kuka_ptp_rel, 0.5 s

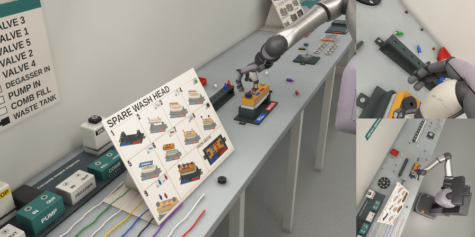R joints 139 53 37 129 65 60 -89, 467 -163 130, 0 0 -100, 98 -21 0, 39, tips 12 14 104, 20 65 105, 5 65 105, -9 33 55. Torso joints 770. Base. Camera -52 1092 711, 49 -75 -45, -85 -53 -5

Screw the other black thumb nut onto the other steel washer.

PTP_REL {A1 -5.22, A2 -12.83, A3 10.15, A4 1.19, A5 1.42, A6 -6.09, A7 -1.51}
GRIP(39.1)
